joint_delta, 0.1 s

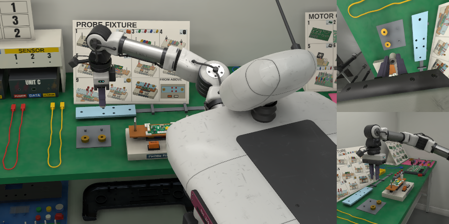R joints 20 110 -87 74 -70 99 -20, 795 188 154, -1 0 -100, 97 -25 -1, 19. Torso joints 505. Camera -642 568 1205, 74 -32 -60, -37 -93 3

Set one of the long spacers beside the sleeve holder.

R427480470409474492474496
